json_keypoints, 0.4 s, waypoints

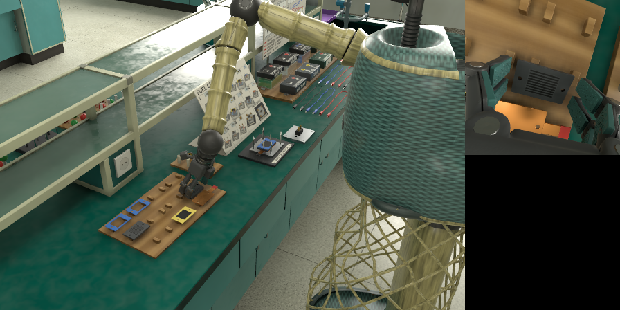R 707 5 867, 34 -12 -93, -33 -94 0, 91. Base. Camera 233 1411 1934, 19 -82 -53, -97 -22 0
{"arm": {"points": [666.1, 19.7, 978.3, 725.7, 57.3, 866.4, 689.2, -47.6, 866.9]}, "base": [0.0, 0.0, 0.000]}

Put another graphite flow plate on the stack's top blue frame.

{"arm": {"points": [668.2, 18.3, 972.8, 728.0, 56.0, 861.0, 691.5, -48.9, 861.3]}, "base": [0.1, 0.0, 0.000]}
